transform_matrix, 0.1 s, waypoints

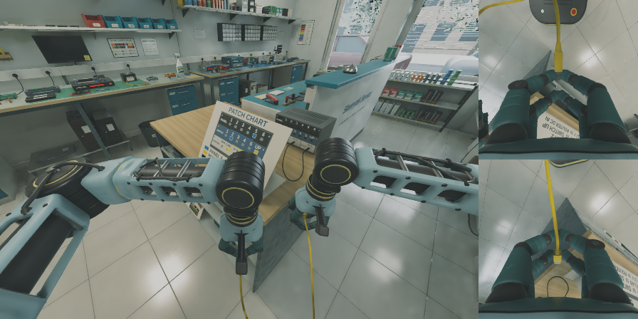R 403 -171 950, 10 -2 -99, 18 98 0, 0, tips 19 -4 129, 19 5 130, -19 10 130, -19 -13 131. L 329 1 959, 5 0 -100, -1 100 0, 1, tips 19 9 130, 19 -8 130, -19 -5 130, -19 5 130. Base. Camera 141 0 1352, 80 2 -60, 2 -100 0
right matrix: -0.979 0.176 0.103 0.403 0.175 0.984 -0.018 -0.171 -0.105 0.000 -0.995 0.950; gripper: 0.000; thumb: 0.019 -0.004 0.129; index: 0.019 0.005 0.130; middle: -0.019 0.010 0.130; ring: -0.019 -0.013 0.131
left matrix: -0.999 -0.008 0.052 0.329 -0.008 1.000 0.005 0.001 -0.052 0.004 -0.999 0.959; gripper: 0.001; thumb: 0.019 0.009 0.130; index: 0.019 -0.008 0.130; middle: -0.019 -0.005 0.130; ring: -0.019 0.005 0.130
base: 0.000 0.000 0.000

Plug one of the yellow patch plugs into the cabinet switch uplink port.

right matrix: -0.979 0.173 0.108 0.403 0.173 0.985 -0.010 -0.170 -0.108 0.009 -0.994 0.951; thumb: 0.019 0.025 0.107; index: 0.019 -0.036 0.091; middle: -0.019 -0.033 0.092; ring: -0.019 0.033 0.092
left matrix: -0.999 -0.008 0.052 0.329 -0.007 1.000 0.005 0.002 -0.052 0.004 -0.999 0.960; gripper: 0.000; thumb: 0.019 -0.013 0.117; index: 0.019 0.024 0.107; middle: -0.019 0.026 0.107; ring: -0.019 -0.026 0.107
base: -0.002 -0.007 0.010
